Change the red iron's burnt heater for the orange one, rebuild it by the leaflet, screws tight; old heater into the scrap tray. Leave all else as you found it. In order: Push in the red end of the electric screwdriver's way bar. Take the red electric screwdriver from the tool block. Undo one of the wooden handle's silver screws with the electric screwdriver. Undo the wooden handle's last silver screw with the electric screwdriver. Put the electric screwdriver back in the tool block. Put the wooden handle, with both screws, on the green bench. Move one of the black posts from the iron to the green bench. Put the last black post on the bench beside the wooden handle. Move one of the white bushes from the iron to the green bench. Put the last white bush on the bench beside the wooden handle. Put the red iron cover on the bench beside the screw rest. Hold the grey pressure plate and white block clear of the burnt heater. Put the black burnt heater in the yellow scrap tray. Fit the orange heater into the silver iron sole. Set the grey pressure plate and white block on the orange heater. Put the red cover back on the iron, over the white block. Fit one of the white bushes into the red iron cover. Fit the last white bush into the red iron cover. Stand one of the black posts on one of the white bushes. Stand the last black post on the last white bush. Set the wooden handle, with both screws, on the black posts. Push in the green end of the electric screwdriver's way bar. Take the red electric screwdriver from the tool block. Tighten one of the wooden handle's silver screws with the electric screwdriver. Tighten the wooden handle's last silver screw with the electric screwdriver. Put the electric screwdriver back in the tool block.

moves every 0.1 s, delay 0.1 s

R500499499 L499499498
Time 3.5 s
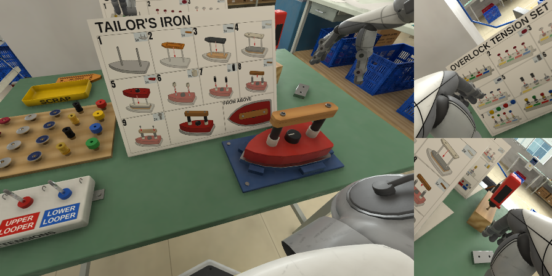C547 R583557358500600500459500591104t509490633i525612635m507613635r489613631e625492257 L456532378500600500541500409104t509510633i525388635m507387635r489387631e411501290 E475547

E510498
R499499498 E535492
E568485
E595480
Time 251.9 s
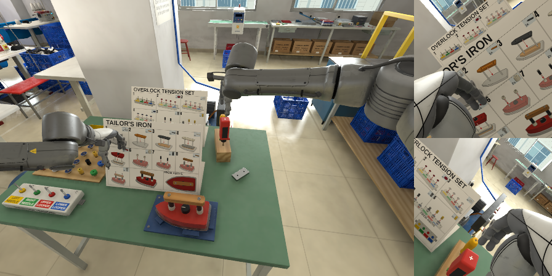C540 R520595405500600500496500600063t512511634i526591636m507591636r489544571e588538317 L416625368500600500485500401074t511494634i526404635m507403635r489456571e356544280 E508540

hold
hold
hold
hold
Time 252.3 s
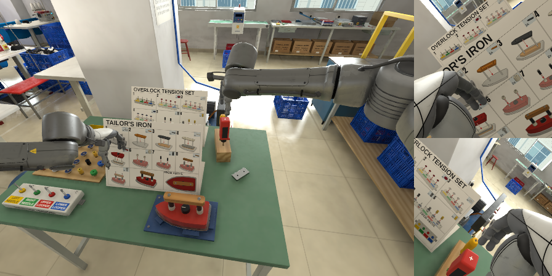C540 R520595405500600500496500600063t512511634i526591636m507591636r489544571e588538317 L416625368500600500485500401074t511494634i526404635m507403635r489456571e356544280 E508540

hold
hold
hold
hold
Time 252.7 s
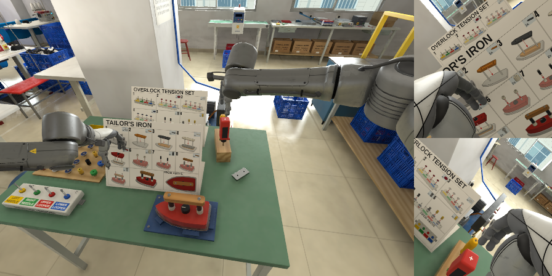C540 R520595405500600500496500600063t512511634i526591636m507591636r489544571e588538317 L416625368500600500485500401074t511494634i526404635m507403635r489456571e356544280 E508540

done
